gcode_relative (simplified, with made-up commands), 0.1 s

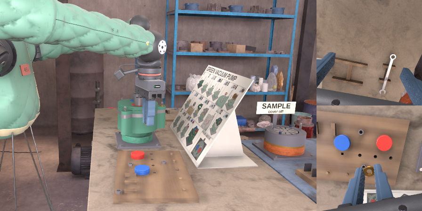R 591 -421 141, 0 0 -100, -29 96 0, 18. L 593 120 207, 0 0 -100, -6 100 0, 110. Camera 508 -1324 389, 12 97 -22, 99 -11 3

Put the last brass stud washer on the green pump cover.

T1 G91 G1 X-7.4 Y19.6 Z9.7 A0.0 B0.2 C3.8 S11.8
T2 G91 G1 X0.0 Y0.1 Z0.0
